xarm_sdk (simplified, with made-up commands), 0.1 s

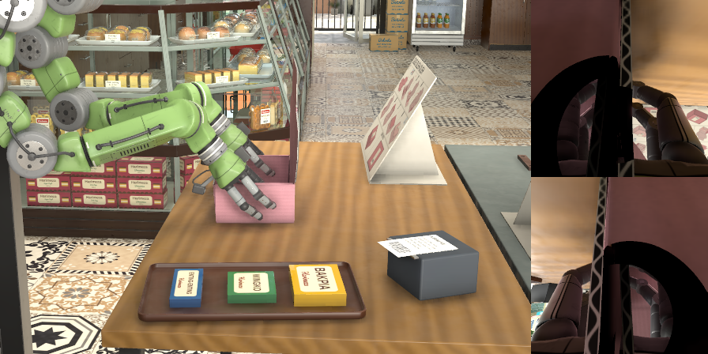R 543 -102 33, 66 2 -75, -3 100 0, 5, tips 18 -8 143, 18 13 142, -18 13 144, -18 -6 144. L 529 148 35, 68 4 -73, -6 100 0, 8, tips 18 8 143, 18 -16 143, -18 -13 143, -18 7 143. Base. Camera 650 -1790 571, -6 96 -27, 100 6 0
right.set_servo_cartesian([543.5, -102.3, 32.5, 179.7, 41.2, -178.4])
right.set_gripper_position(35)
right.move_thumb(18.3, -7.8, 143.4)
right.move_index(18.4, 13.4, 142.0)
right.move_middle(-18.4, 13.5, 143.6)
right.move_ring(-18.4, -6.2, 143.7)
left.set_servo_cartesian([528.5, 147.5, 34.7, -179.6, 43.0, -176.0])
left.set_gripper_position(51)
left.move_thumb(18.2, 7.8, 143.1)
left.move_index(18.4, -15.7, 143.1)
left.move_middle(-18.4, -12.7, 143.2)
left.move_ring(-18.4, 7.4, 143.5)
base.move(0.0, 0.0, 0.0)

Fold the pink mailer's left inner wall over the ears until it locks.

right.set_servo_cartesian([543.4, -101.8, 26.7, 179.7, 42.3, -178.9])
right.set_gripper_position(0)
right.move_thumb(18.2, 0.6, 138.9)
right.move_index(18.4, 8.9, 140.1)
right.move_middle(-18.4, -7.5, 133.6)
right.move_ring(-18.4, 12.7, 132.8)
left.set_servo_cartesian([527.6, 144.8, 17.0, -179.5, 42.0, -176.0])
left.set_gripper_position(0)
left.move_thumb(18.2, 4.1, 141.9)
left.move_index(18.4, -14.4, 143.0)
left.move_middle(-18.4, -5.2, 141.3)
left.move_ring(-18.4, -2.1, 140.0)
base.move(0.0, -0.1, 0.0)
